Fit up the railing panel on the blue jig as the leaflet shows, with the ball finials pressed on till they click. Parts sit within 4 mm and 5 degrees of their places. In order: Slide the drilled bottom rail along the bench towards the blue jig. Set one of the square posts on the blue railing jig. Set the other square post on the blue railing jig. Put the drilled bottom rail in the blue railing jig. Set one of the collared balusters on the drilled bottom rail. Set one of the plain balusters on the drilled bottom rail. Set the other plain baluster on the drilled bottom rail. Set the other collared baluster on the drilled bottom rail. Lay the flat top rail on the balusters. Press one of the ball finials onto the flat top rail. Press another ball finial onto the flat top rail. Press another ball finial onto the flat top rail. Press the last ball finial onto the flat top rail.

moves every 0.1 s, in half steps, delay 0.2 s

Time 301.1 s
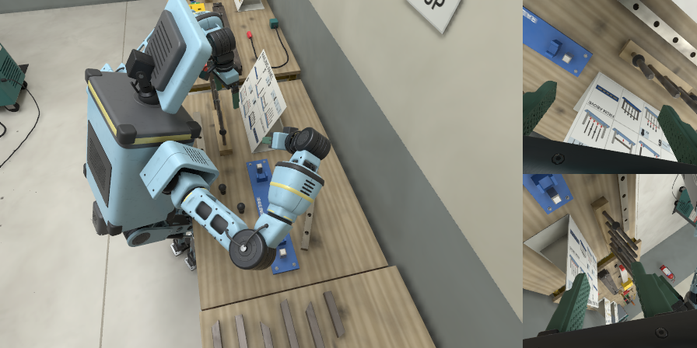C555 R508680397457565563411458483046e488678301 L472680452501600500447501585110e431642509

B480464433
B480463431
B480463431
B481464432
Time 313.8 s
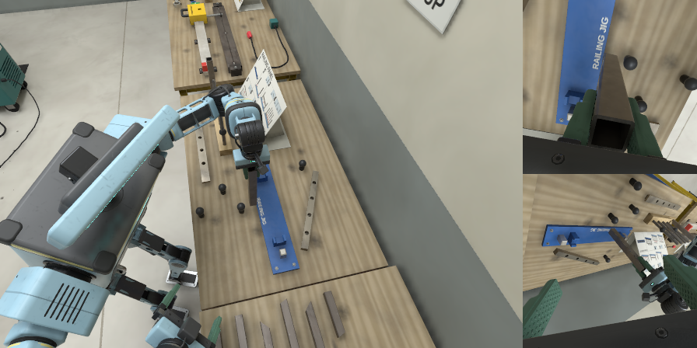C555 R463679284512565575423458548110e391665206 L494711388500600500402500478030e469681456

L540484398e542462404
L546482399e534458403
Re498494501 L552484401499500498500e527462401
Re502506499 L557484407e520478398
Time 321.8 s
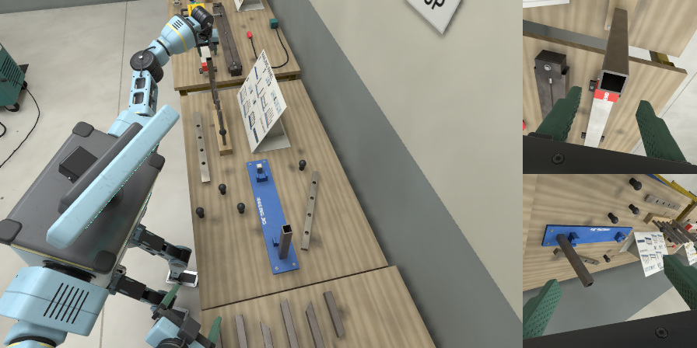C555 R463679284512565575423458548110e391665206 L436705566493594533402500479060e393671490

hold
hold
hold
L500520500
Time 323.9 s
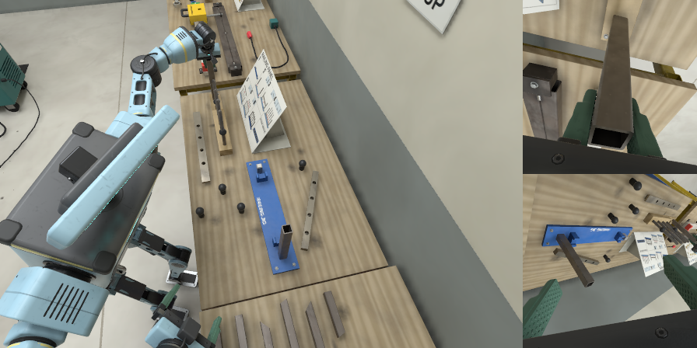C555 R463679284512565575423458548110e391665206 L436721566493594534402500478030e390676490

L500450500
L500434497
L511442484
L527464464
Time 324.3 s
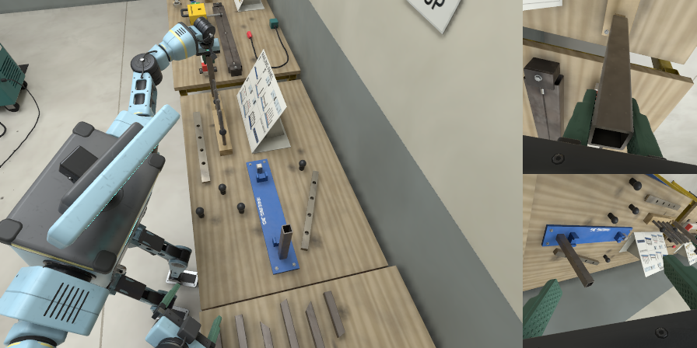C555 R463679284512565575423458548110e391665206 L436712566492594533402500478030e392673490

L544480443e492498499
L558482427
L562480419
L562482414
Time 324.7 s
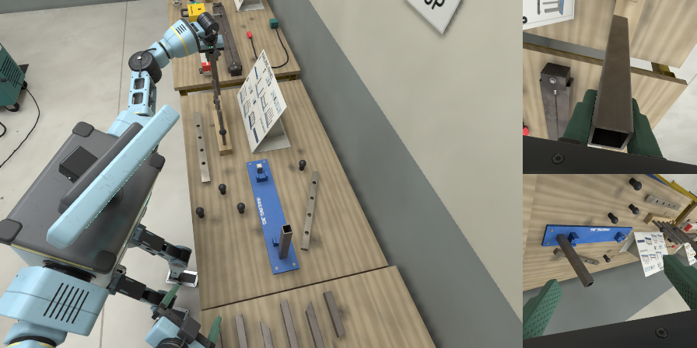C555 R463679284512565575423458548110e391665206 L447706553493594534402500478030e391671490

L554484410
L548490405
L541494403
L538496402e506476495
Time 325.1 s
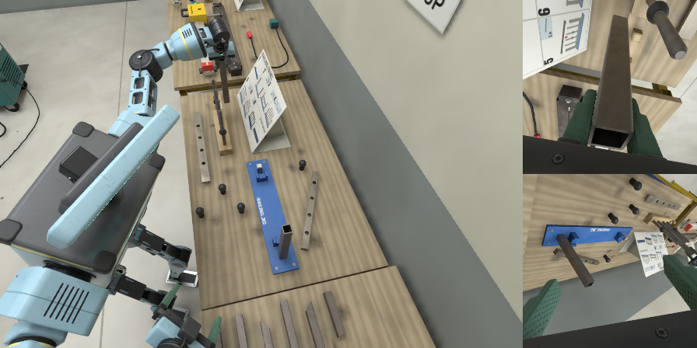C555 R463679284512565575423458548110e391665206 L458704536493594534402500478030e392669489

L537498401e512468493
L535498402e517468492
L537498401497498500500e525466490
L538496402e531458488
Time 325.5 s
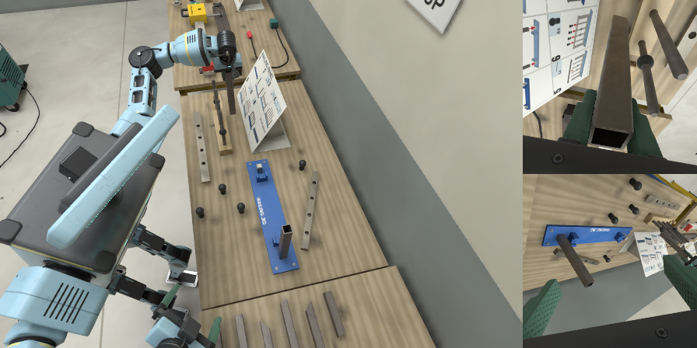C555 R463679284512565575423458548110e391665206 L466704515493594534402500479030e395664488

L538498402e539462488
L538498402e543466487
L541500403e552468485
L541498403e558470483
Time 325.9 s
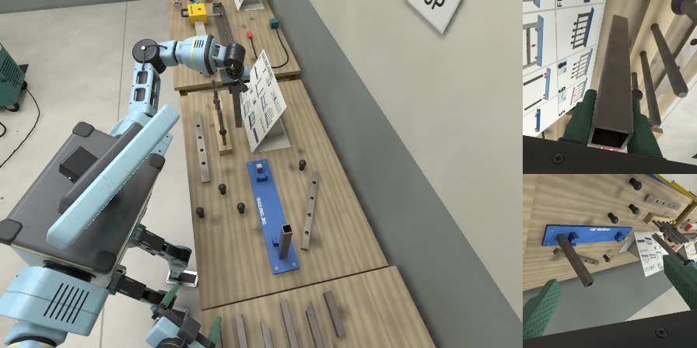C555 R463679284512565575423458548110e391665206 L476704491493594534402500478030e403656486

L541498403e563484484
L542498404e568490483
L543496406e570478473
L543496406e572462459
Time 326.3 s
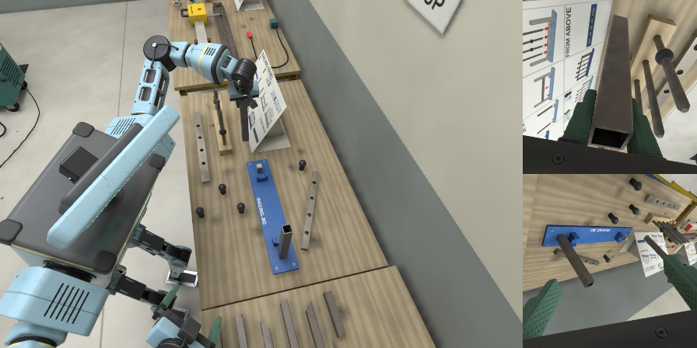C555 R463679284512565575423458548110e391665206 L484705472493594534402500478030e416652482

L543498406500498500500e568454450
L541498410e566454444
L537498423e554462448
L527498444499500498500e538474461
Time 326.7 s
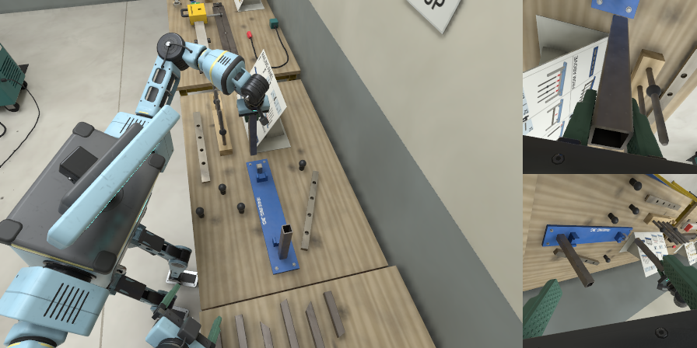C555 R463679284512565575423458548110e391665206 L493705452492594534402500478030e431643472

L515500468e522486476
L506496488
L503496498
hold
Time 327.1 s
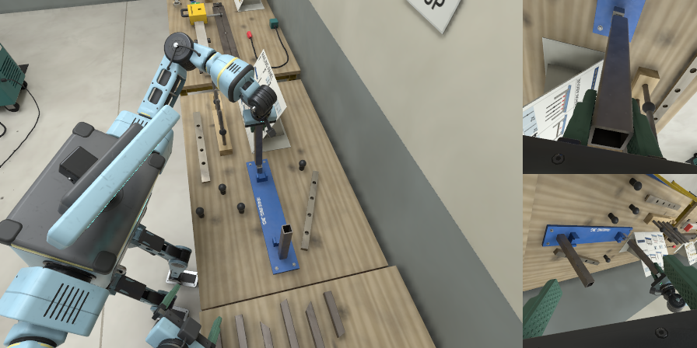C555 R463679284512565575423458548110e391665206 L497706444493594534402500478030e437639466

hold
L503508498
L506520498500498500500
L504524499
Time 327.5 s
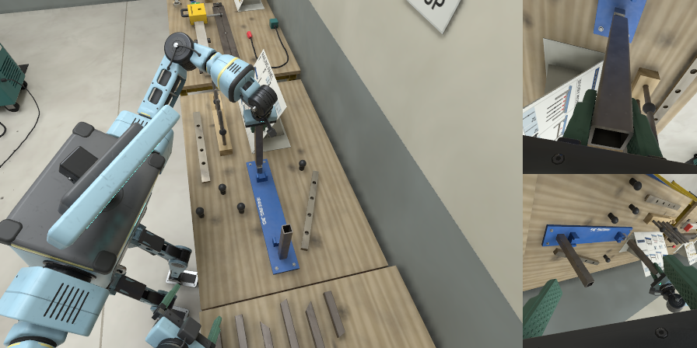C555 R463679284512565575423458548110e391665206 L498707443493594533402501478030e437639466

L502520499
L500520497
L499522498
R500500500 L500526500
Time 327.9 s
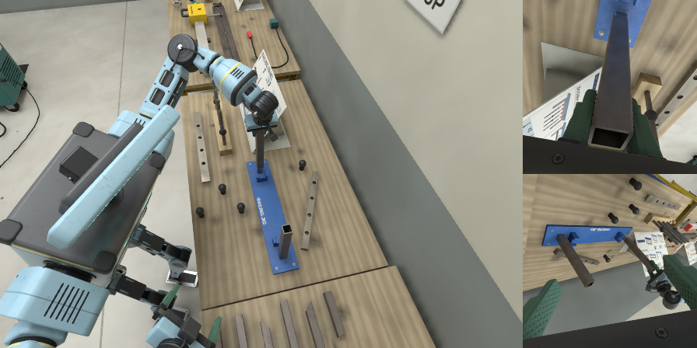C555 R463679284512565575423458548110e391665206 L498712443492594534403500477030e440641466

L500530500
L500530500500500497500
L500524497
L502512499
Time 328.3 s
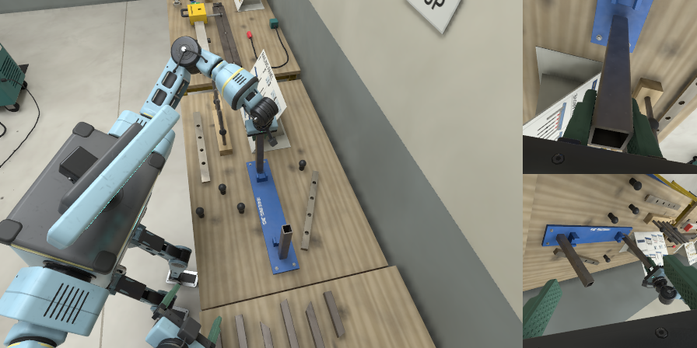C555 R463679284512565575423458548110e391665206 L498719443492594533403500477030e441643466

hold
hold
L500502500500500500525
hold
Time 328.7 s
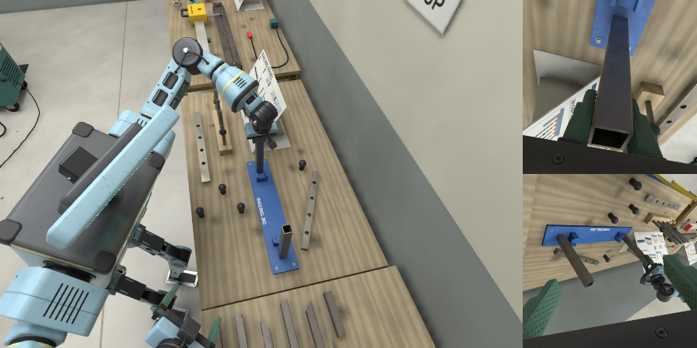C555 R463679284512565575423458548110e391665206 L498721443493594534403500477030e442643466

hold
L500500500
L500496500
L500480500
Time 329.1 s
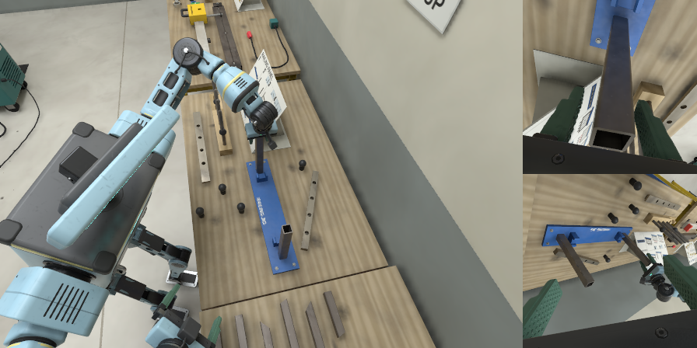C555 R463679284512565575423458548110e391665206 L498721443493594534403500477055e442644466

L500462503
L492460516
L480464530
L459464535500500500500
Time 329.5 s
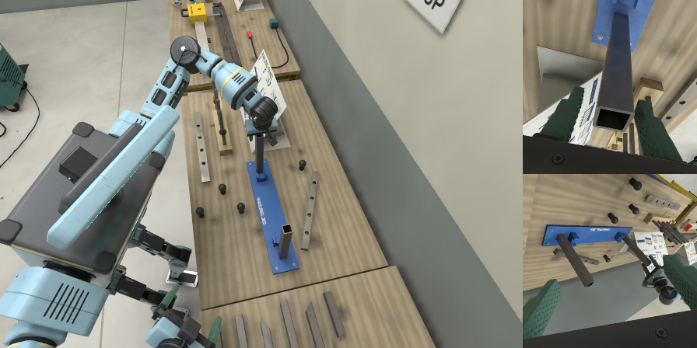C555 R463679284512565575423458548110e391665206 L498715445493594534403501477055e439642467

L434460526
L419462494
L418466462
L425468442
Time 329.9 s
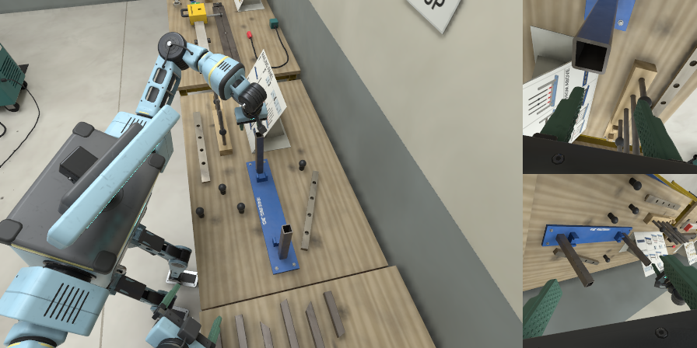C555 R463679284512565575423458548110e391665206 L485706449493594533403501477055e426644475

L437472435501498502500
L453480446
L471486462
L487492480
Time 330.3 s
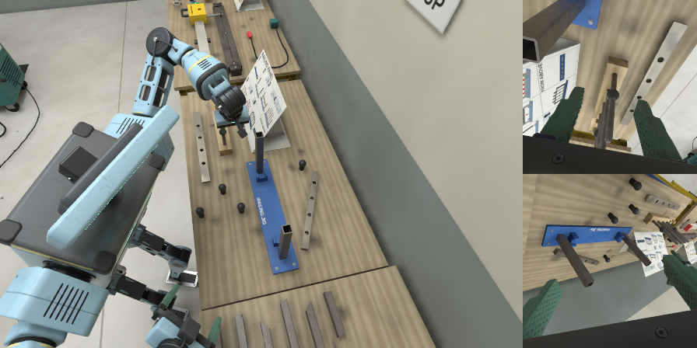C555 R463679284512565575423458548110e391665206 L470700436493594534403501477055e421638473

L495498494
hold
hold
hold
hold
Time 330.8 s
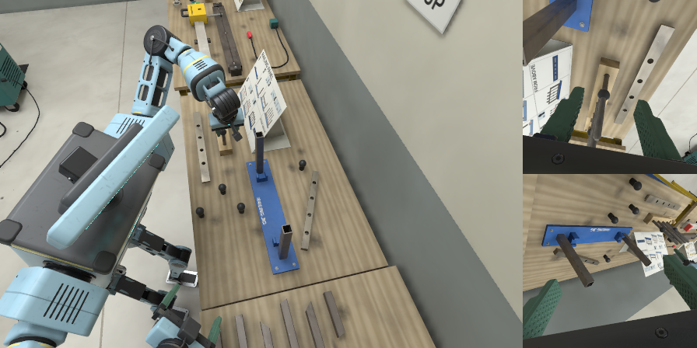C555 R463679284512565575423458548110e391665206 L469700434493594534403501477055e421637471

L500500503
L498500504499498498500
L498500507496496498500
L496502511496494498500
L495502514496494498500e483510511
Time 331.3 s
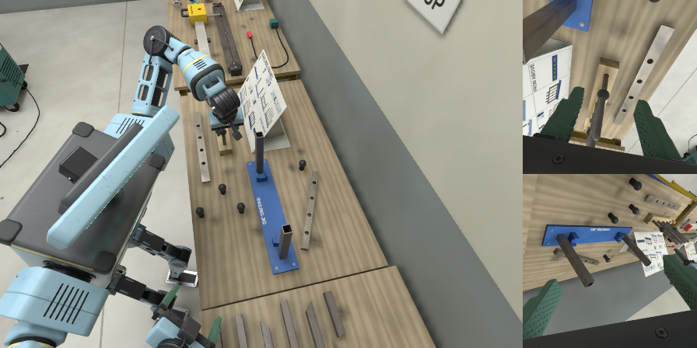C555 R463679284512565575423458548110e391665206 L469700435493594532403501475055e420638473

L495502514495494496500e480510513
L494502515495492496500e479516516
L492506516493492498500e479522519
L492508516490492497500e479528522
